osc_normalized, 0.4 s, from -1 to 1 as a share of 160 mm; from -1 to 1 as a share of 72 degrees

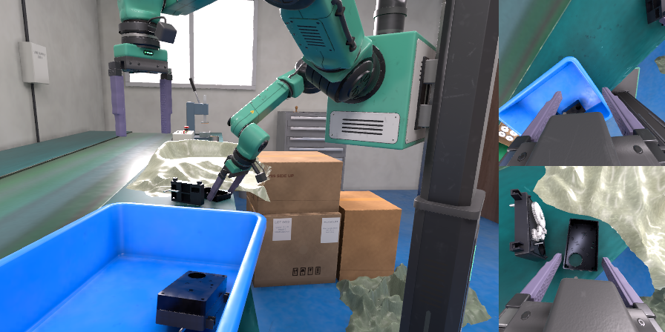R 498 56 18, 58 -1 -82, -1 -100 0, 80. L 331 428 254, 0 0 -100, 0 -100 0, 80. Camera -173 752 302, 61 -76 -20, -78 -63 2

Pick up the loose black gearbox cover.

[0.000, -0.004, 0.000, -0.004, 0.002, 0.000, -0.33, 0.000, 0.000, 0.000, 0.000, 0.000, 0.000, -1.00]
